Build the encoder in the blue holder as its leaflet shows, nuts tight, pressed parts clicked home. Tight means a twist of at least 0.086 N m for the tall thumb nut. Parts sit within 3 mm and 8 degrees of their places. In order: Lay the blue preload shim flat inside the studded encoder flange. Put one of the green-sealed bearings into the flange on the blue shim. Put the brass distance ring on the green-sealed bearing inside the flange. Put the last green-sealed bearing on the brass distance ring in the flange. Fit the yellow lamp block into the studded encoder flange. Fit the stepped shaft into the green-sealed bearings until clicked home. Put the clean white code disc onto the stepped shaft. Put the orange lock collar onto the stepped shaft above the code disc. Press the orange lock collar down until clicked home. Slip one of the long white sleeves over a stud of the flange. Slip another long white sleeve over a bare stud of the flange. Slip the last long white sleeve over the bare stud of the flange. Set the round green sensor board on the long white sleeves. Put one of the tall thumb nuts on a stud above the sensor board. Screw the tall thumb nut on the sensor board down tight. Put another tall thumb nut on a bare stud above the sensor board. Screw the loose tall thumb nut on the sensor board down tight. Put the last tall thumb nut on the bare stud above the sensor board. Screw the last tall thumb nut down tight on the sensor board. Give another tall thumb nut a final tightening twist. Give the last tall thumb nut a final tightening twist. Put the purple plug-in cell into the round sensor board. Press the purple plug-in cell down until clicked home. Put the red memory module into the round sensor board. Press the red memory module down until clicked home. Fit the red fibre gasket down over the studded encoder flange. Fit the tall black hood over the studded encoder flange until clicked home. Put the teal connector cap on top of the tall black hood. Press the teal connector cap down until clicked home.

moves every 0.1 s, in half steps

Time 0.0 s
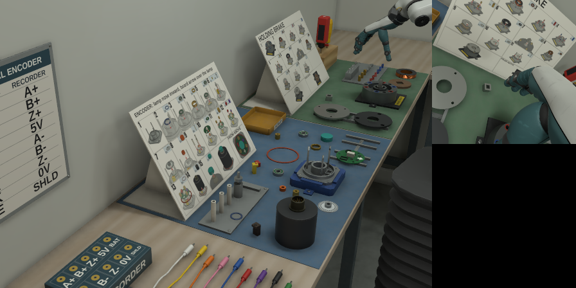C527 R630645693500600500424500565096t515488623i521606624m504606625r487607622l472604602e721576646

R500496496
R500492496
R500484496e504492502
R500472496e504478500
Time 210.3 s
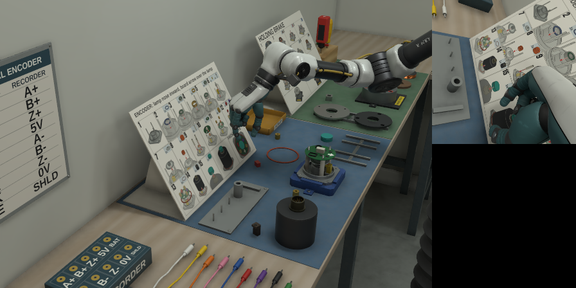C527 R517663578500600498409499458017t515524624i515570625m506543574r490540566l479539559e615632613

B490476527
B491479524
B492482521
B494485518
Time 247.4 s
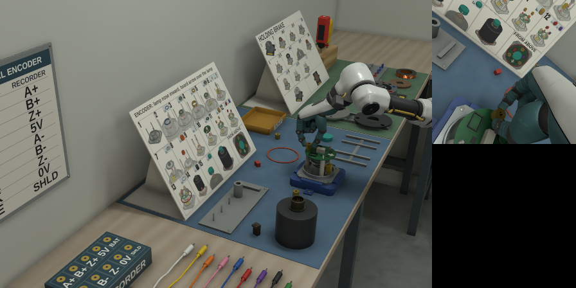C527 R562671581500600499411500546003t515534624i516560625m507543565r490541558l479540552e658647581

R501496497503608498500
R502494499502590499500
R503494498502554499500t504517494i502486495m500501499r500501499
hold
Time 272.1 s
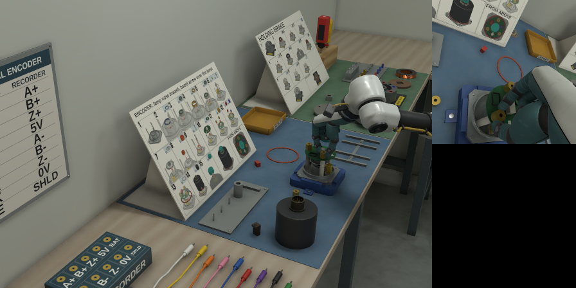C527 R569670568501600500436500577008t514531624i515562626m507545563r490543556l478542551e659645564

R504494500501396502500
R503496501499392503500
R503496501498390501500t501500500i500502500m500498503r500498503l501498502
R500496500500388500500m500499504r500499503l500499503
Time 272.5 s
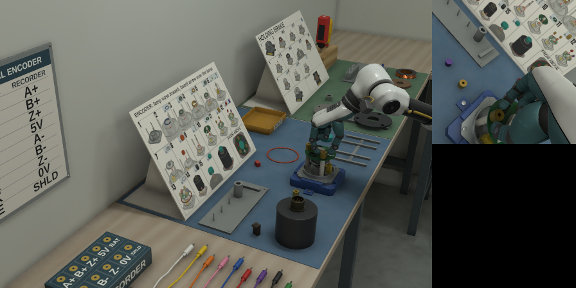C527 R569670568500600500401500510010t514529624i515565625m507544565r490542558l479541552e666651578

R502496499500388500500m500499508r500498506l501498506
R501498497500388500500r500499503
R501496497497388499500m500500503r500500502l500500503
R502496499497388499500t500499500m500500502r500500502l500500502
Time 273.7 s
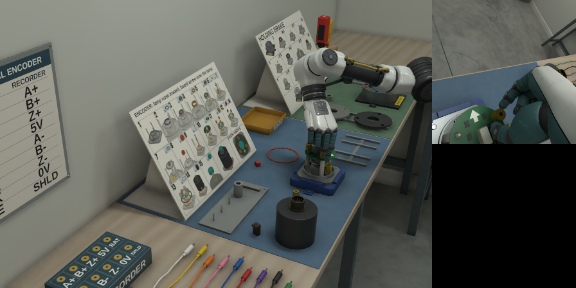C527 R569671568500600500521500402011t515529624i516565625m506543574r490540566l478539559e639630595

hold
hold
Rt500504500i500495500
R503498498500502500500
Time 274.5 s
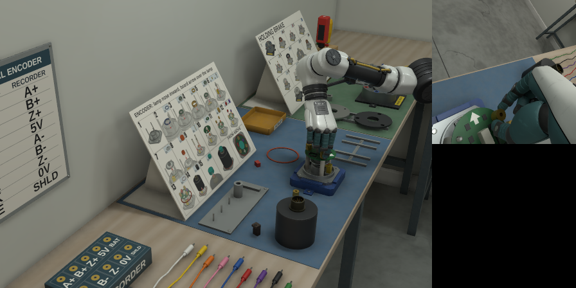C527 R569671568500600500510500400004t515532624i516560626m506543574r490540566l478539559e641632596

R503498501500560500500t502515495i503483493
R503498501501580502500m500500497r500500497l501500497
R504496500501596502500t502515495i502483494m500500497r500500497
R504496500500608500500m500500497r500500497l500500498
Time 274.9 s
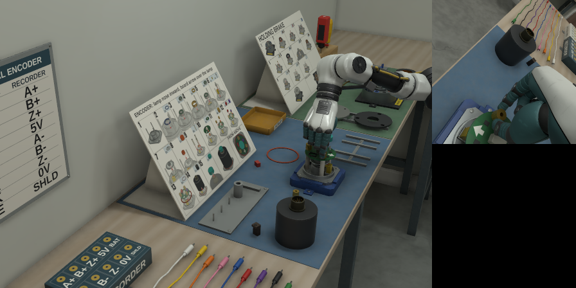C527 R569671568500600500452500412003t514534624i516560625m506543570r490540562l479540556e652640604

R504496500500610500500i503483494m500500497r500500497l500500498
R504496500501612502500m500500497r500500497l500500498
R504496500501612502500
R504496500501612502500m500500497r500501497l500501498
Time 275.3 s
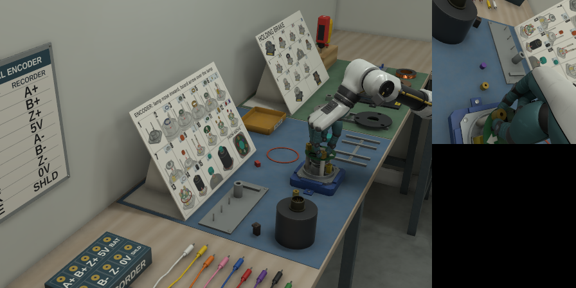C527 R569671568500600499404500472003t514534623i516560626m506544567r490540559l479540554e664649595

R503498498502614499500
R503496498502618499500m500500497l500501498
R503496498502620499500
R503496498503624501500t503514495m500501498r499501499l500501499
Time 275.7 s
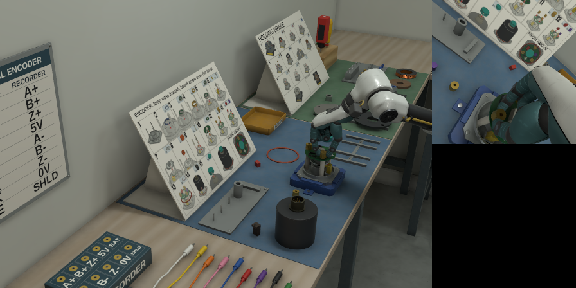C527 R569671568500600498415501553003t514534624i516560625m506544564r490541557l478541552e665650573

R503496498504618500500
R503496498503602498500
R503496498502576499500t503515495r500502499
R503494498500540500500
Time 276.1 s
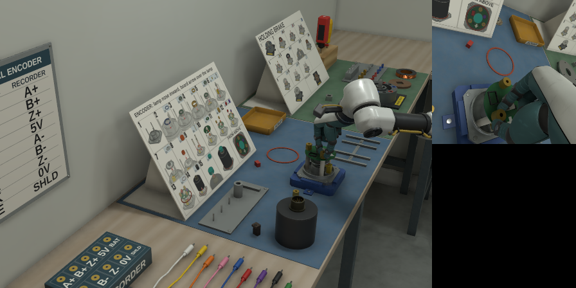C527 R569671568500600500464500593004t515533624i516559625m506545563r490542556l478542551e656643562

hold
hold
R502494496500496500500t502513496i502487495
R502492496500488500500t501505499i501495499
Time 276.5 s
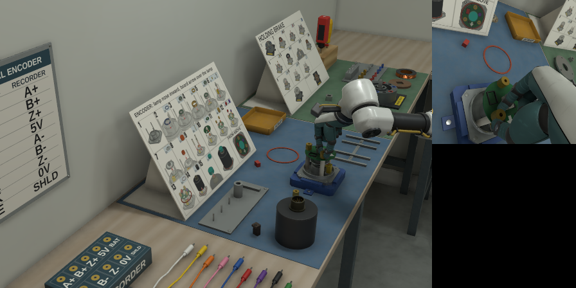C527 R569671568500600500465500594004t515533624i516559625m506545563r490543556l478542551e655642561

R502490496500462500500t500499500i500501500
R503488498500432500500t500497500i500502500
R504490500500410500500t500496500i500502499
R503494501500396500500
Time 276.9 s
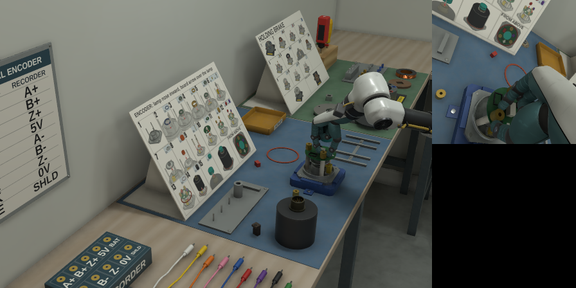C527 R570670568501600500423501564009t515530624i516563625m506545563r490543556l478542551e662647566

R501496502501390502500t499500500
R501498502501390502500t500501500
R502498499500388500500
R502496499500388500500i499502500m500499505r500498504l501498502
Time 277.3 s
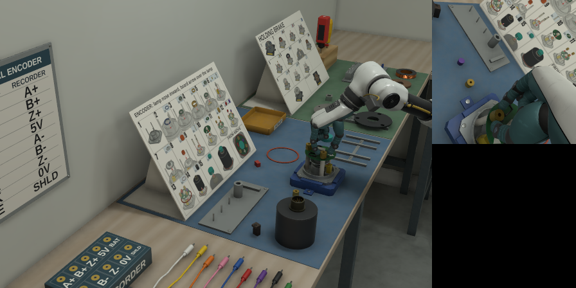C527 R569670568500600501400500491009t515530624i516563625m506545563r490543556l478542551e666651583

R502496499497388499500t500499500m500499504l501497503
R502498499497388499500m500498505r500497504l501498506
R502498499499390498500m500500506r500499505
R502496499499388498500l500500503
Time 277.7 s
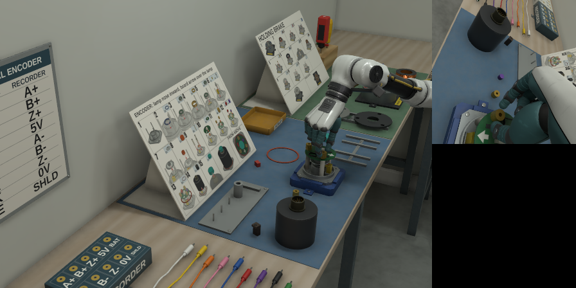C527 R569670568500600501438501422010t515529624i515566625m506543570r490540562l479539557e659645602

R502496499499388498500m500501504r500500504l500500502
R500498500497392499500m500500502l500500502
R500502500497402499500m500500502r500500502
R502502499500418500500t500499501
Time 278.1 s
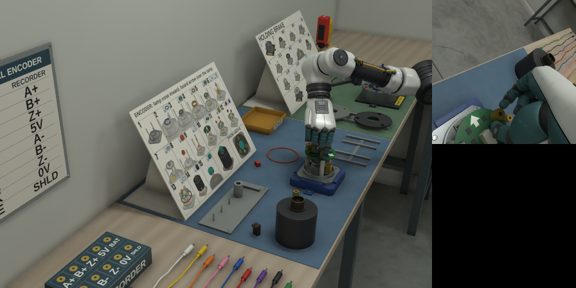C527 R569671568500600500506500400010t515530624i515565625m506543573r490540565l478539559e644634599

R503500498500452500500r500500501
R503496498500482500500m500501501
hold
hold
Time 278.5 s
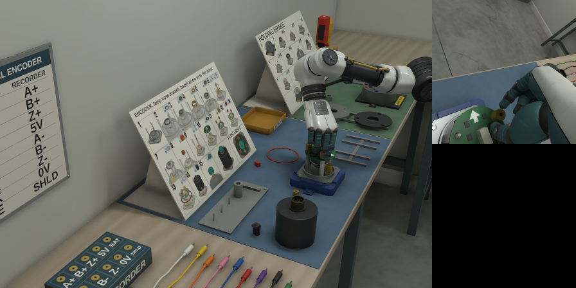C527 R569671568500600500520500402011t515528625i515565625m506544574r490540566l478539559e639630595

hold
R503498501t500506500i500496500
R504498500500502500500
R504498500500504500500t500506499i500496500
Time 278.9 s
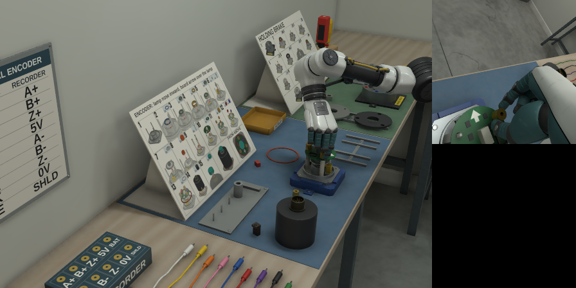C527 R569671568500600500519500402006t515533625i515563625m506544574r490540566l478539559e640630595

R503496498500506500500t500501499i500495500
R503496498500518500500t501505499i501496499
R502496499500536500500t502512497i502490497m500500497r500501498l501500498
R503496501500560500500t502519494i502485494r500500497
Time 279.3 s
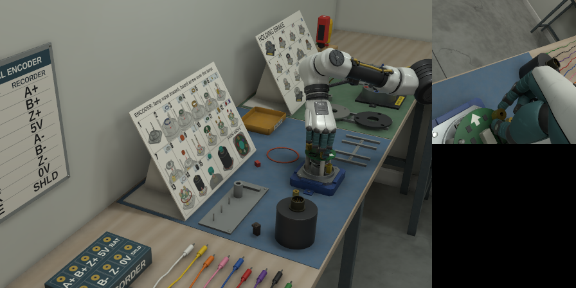C527 R569671568500600500501500400004t515534624i516561625m506544573r490540565l479539558e643633598

R503496501501582502500i502485494m500500497r500500497l501500497
R504496500501598502500t502518494i502484494m500500497r500500497
R503496498500606500500i503484494m500500497r500500497l501500497
R503496498500610500500t503517494m500500497r500500497
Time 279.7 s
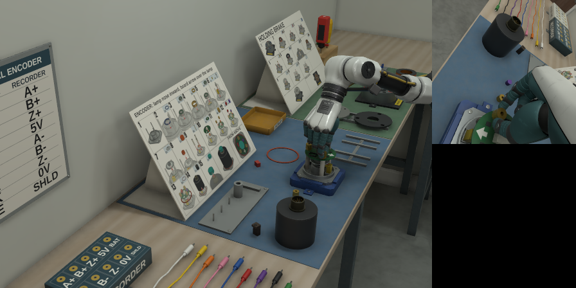C527 R569671568500600500436501423003t514535624i516561625m507544569r490540561l479539555e656642604

R503496498500612500500m500500497r500500497l500500498
R502496499501610502500m500500497r500501497l500500498
R502496499501610502500
R502496499500614500500m500500497r500501498l500501498
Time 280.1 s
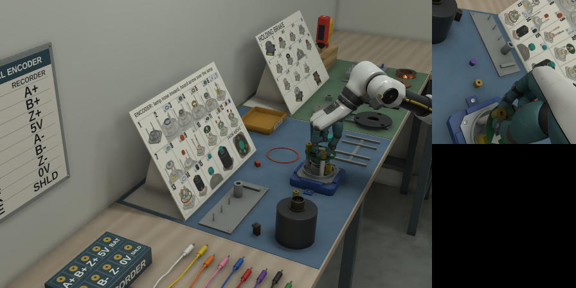C527 R570671568500600499400500492003t514535624i516561625m507544566r491541558l479539553e666651590

R502496499502618499500
R502496499502620499500
R501496497502622499500m500501498r499501499l500501499
R502496499502616499500
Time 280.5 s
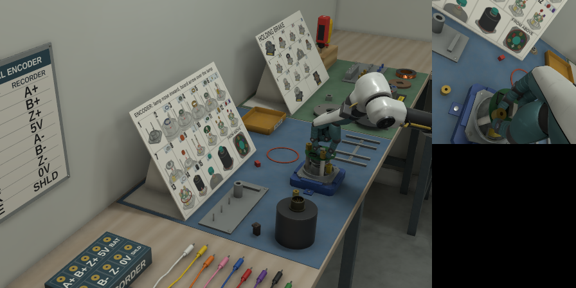C527 R570671568500600499429501570003t514535624i516561625m507545563r490541557l478541551e664649569

R502496499503602498500
R502494499503576501500t505518494r500502499l500501500
R503494501503540501500
hold
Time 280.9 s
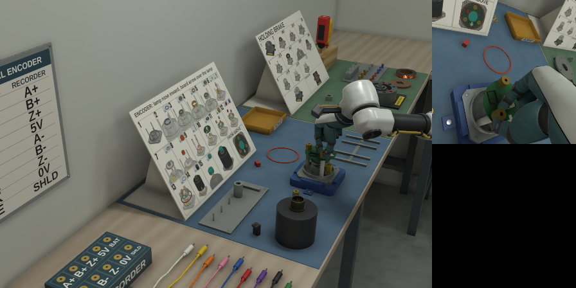C527 R570671568499600500466499594004t514534624i516560625m507545562r490543556l478542551e655642561

hold
R502494499500496500500t503515495i501488496
R502492499500488500500t501506499i501495499
R502490499499462498500t499499500i500501500
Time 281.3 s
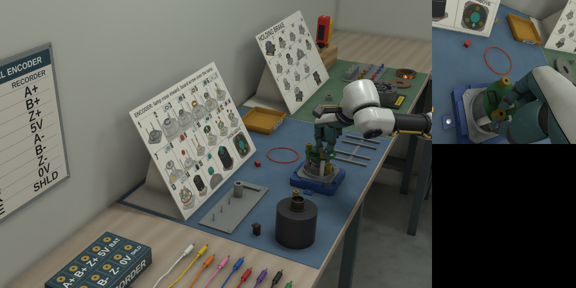C527 R570671568500600501463499593004t515534625i516561625m507545562r490543556l478542551e656642561

R503488501499432498500t500497500i501503500
R503490501498408501500t500497500i500503500
R503494501498396501500i500502500
R503496501500388500500t500497500i499500500m500499502r500499501l500499501
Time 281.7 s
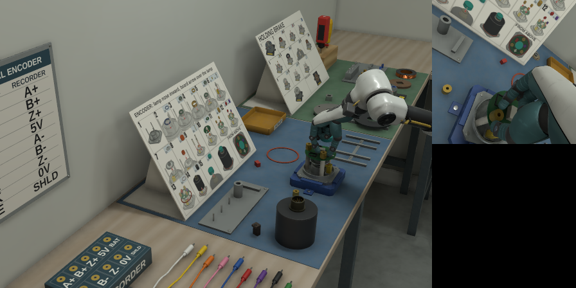C527 R570670568501600500413501549010t515530625i516564625m507545562r490543556l478542551e664649570

R502498499501388502500m500499506r500499502l500500503
R502498499500388500500i499500500r500498506l500499504
R501498497500388500500r500499504l501497504
R501496497497388499500m500500502r500498506l501498505
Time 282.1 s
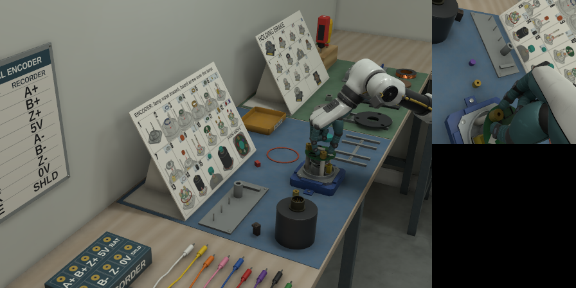C527 R569670568500600501402500480011t515528625i515564625m507544568r490541561l478540555e665650589

R503498498497388499500m500500502r500499505
R503496498497390499500i500501500
R502498499499390498500m499500502r500500502l500500502
R502498499499390498500m499500502
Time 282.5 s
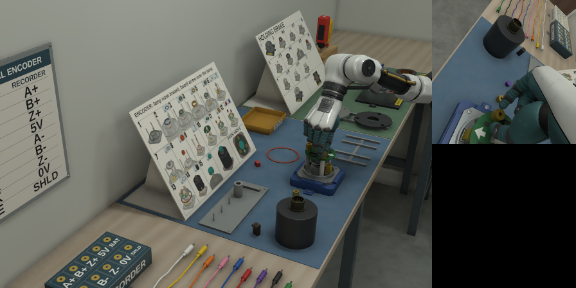C527 R569670568500600501454501411011t515528625i515565625m506544570r490540566l478539559e656642604

R502498499499392498500m500500502
R499500498499402498500m500500502
R499502498499418498500t495500499m500500502
R502504499499452498500t497499500m500500502
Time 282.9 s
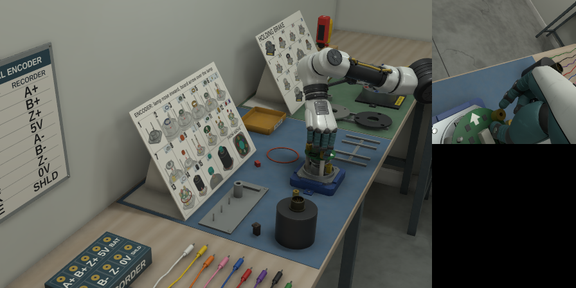C527 R569671568500600501512501401011t515529624i515565625m506544572r490540566l478539560e641632596

R504498500499482498500t499500500m500500502
R504496500500496500500
R504494500t501500500
hold
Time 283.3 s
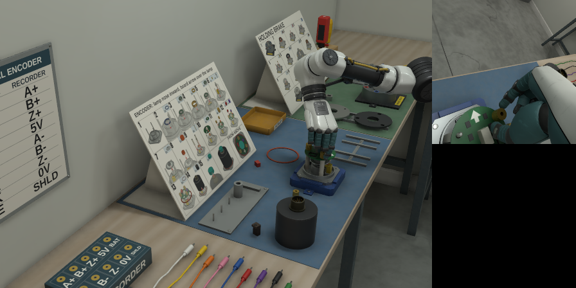C527 R569671568500600500520500402011t515529624i515565625m506544574r490540566l478539560e639630595

R503496498t501505500i500496500
R503498498500502500500t500505500
R503496498500504500500t500505500i500496500
R503496501500504500500t499500500i500495500
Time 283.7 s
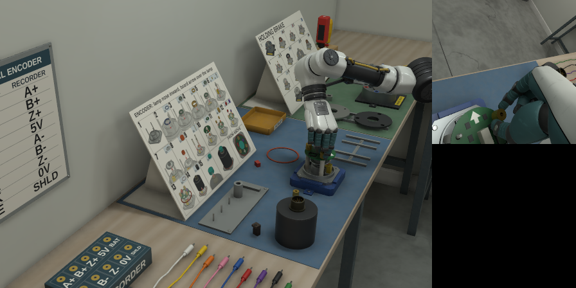C527 R569671568500600500519500402006t515533625i515562626m506544574r490540566l478539560e640631595

R504496500500512500500t500504499i500496499
R503496498500526500500t501511497i502490497m500500497r500500498l501501498
R502496499500548500500t502517494i503485494r500500497
R503496501500572500500t503517494i503485494m500500497l501501497
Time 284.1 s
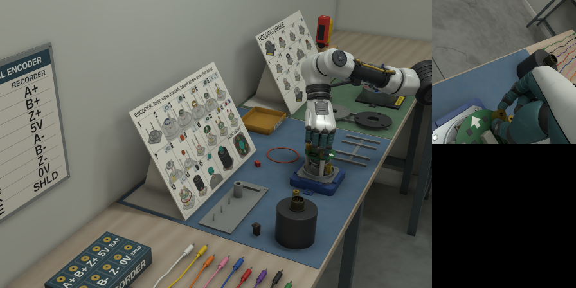C527 R569671568500600500500500400004t515534624i516560625m506544572r490540564l479540558e644634599

R503496501501590502500t502518494i502484494m500500497r500500497
R504496500501600502500m500500497r500500497l500500498
R503496498500608500500t502516495i502483494m500500497r500500497l500500498
R503496498498612501500m500500497r500500497l500500498
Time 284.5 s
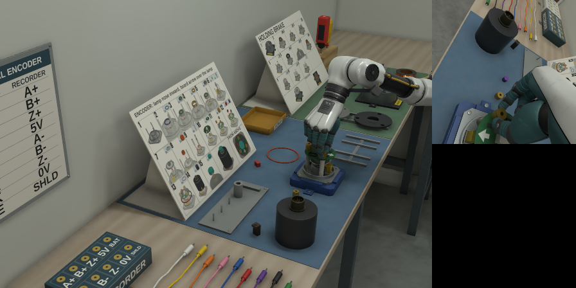C527 R569671568501600500429501430003t515535624i516561625m506544568r490540560l479540555e658644603

R502496499500612500500
R502496499501612502500m500500497r500501497l500501498
R502496499503612501500
R503496498502616499500m500500497l500501498
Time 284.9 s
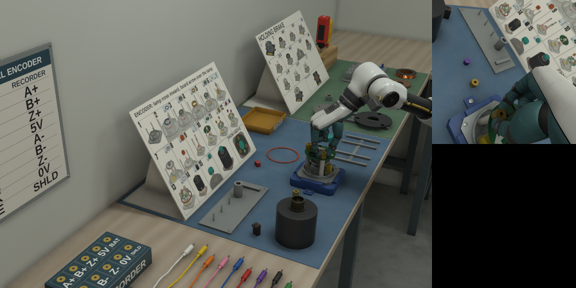C527 R570671568500600499400500502003t515535624i516561625m507544565r490541557l478541553e667651587

R502498499502620499500
R502498499502624499500m500501498r499501499l500501498
R503496498502620499500
R503496498503610501500
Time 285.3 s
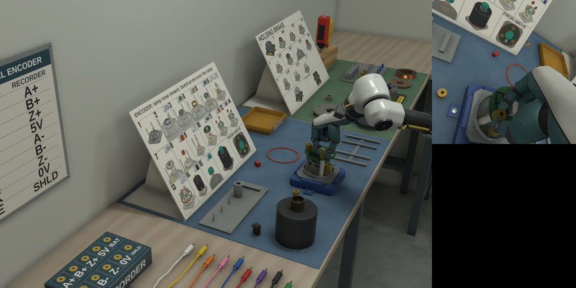C527 R570671568500600499436501577003t515535624i516561625m507545563r490542556l478542551e662648567

R504496500503592501500r500502499
R503494501502556499500
hold
R504496500500504500500
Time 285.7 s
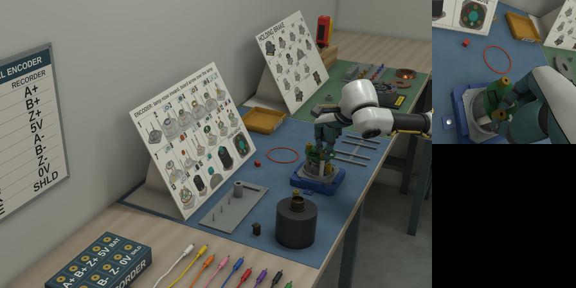C527 R569671568500600500466500594004t515534624i516560625m507545563r490543556l478542551e655642561

R504496500
hold
R502494499500498500500t501510497i501491497
R503494501500496500500t500501500i500499500
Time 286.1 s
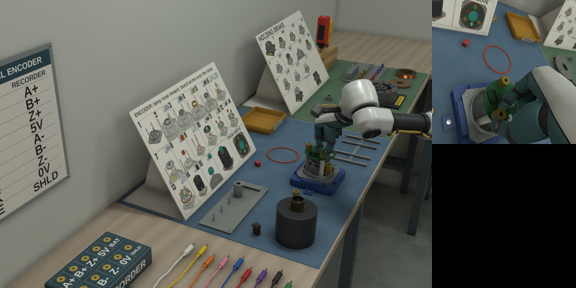C527 R569671568500600500466500594004t516534625i516561625m507545563r490543556l478542551e655642561

R503492501500480500500t500498500i500502500
R504490500500450500500t500496500i500504500
R503490498500422500500
R503492501500402500500
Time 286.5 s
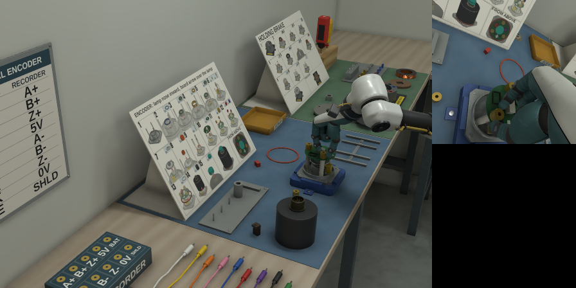C527 R570670568501600500431500572010t516530625i516564625m507545563r490543556l478542551e660646565

R501494502500394500500t500498500m500499505r500498504l500498503
R502496499500390500500m500499506r500499503l500499503
R501498497498390501500r500498507l501498506
R502498499498388501500m500498504r500499504l501499503
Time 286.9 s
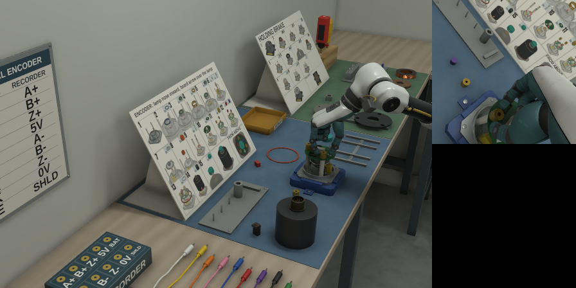C527 R570670568501600501401501512011t516529625i516565625m507544568r490542560l478540554e666651580

R502496499498388501500m500498504r500500504
R502494499498390501500m500499504r500500502l500500502
R503496498499388498500t499500500r500500502
R501496497499388498500r500500502
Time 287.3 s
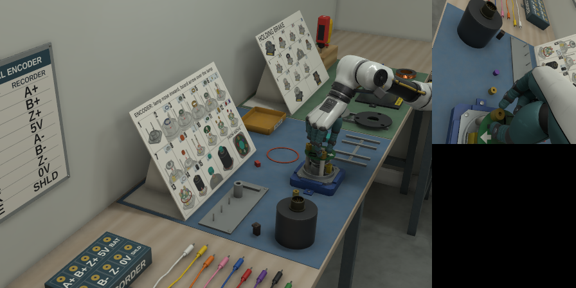C527 R570670568500600501429501430010t515528625i516565625m507542573r490541564l478540558e661646601

R501498497499388498500m500501501r500500502l500500502
R499498498497388499500r500499501
R502500499497396499500m499501501r500499501
R500500500499408498500
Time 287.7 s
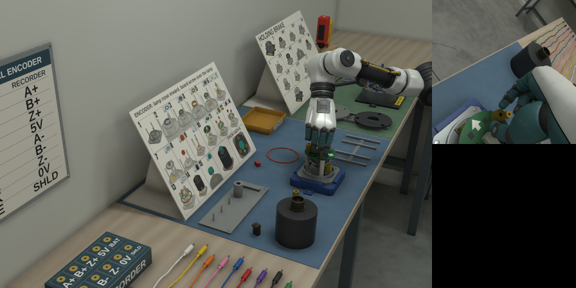C527 R570671568499600500497500400009t516530624i516565625m506543573r490540566l478540559e647636601

R502502499499430498500l501499500
R502500499499464498500m500500501
hold
hold
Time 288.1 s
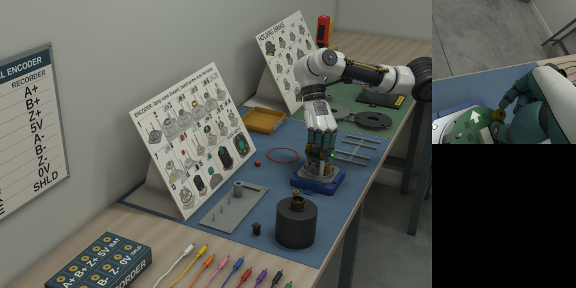C527 R569671568500600500520500402010t515529625i516565625m506543574r490540566l479539559e639630595

hold
hold
Rt500506500i500496500
R502498499500502500500
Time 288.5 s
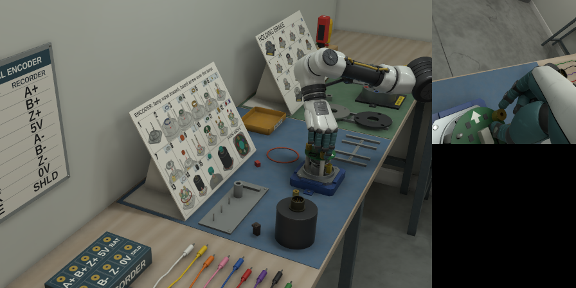C527 R569671568500600500520500402007t515531625i516563625m506543574r490540566l479539559e639630595

R503496498500504500500t500506500i500495500
R504496500501508502500t501502500i500498500
R503496498501520502500t501508498i501493498m500500499r500500499
R502496499500536500500t502514495i502487495m500500497r500500497l500500498
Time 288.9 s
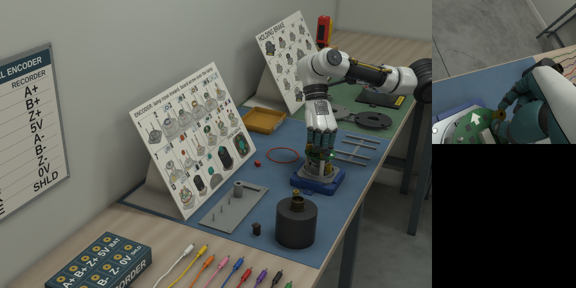C527 R569671568500600500509500400004t515533625i516561625m506543574r490540566l479539559e641632596

R503498501500560500500t502518493i503483494l501500497
R504496500500580500500i502485494m500500497r500500497
R504496500500596500500t502518494i502484494m500500497r500500497l501501497
R503496498500606500500t503517494i502483494m500500497r500500497
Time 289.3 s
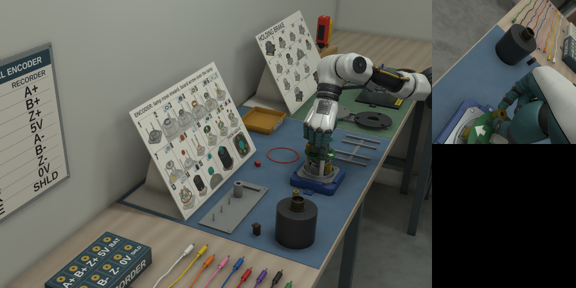C527 R569671568501600500452501412002t514535624i516561625m506543570r490540562l479539556e653640604

R503496498501610502500m500500497r500500497l500500498
R502496499501612502500m500500497r500500497l500500498
R502496499501610502500
R502496499500612500500m500500497r500501498l500501498
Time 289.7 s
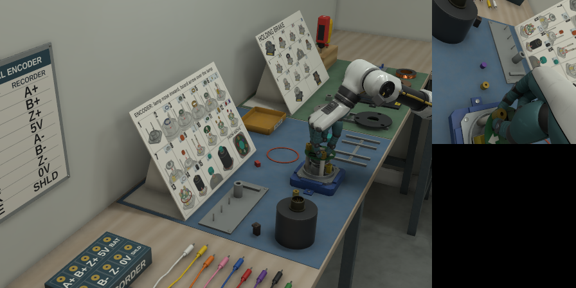C527 R570671568500600500404500473002t514535624i516561625m506544567r490540559l479540553e665649595

R503496501500614500500
R503496501502618499500t504517494m500500497r500501498
R502496499504620500500
R502496499504622500500t503517494m500501498r499501499l500501499
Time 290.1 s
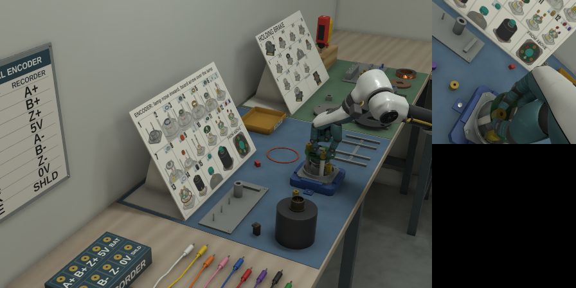C527 R570671568500600499416500554003t515535624i516561625m506544564r491541557l479540552e666650573

R503496498503614501500
R502496499502602499500
R503494501502576499500m500501500r500502499
R503494501500540500500
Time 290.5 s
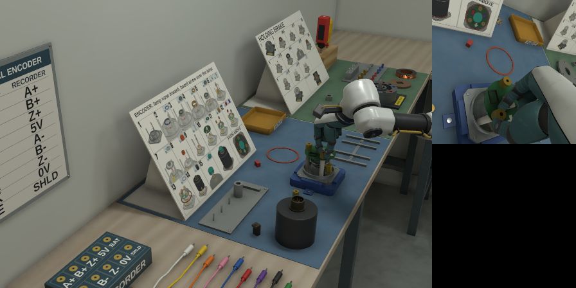C527 R569671568500600500465500594003t515535624i516560625m506545563r490542556l478541551e656642561

hold
R504494500500500500500
hold
Rt502514496i502487496
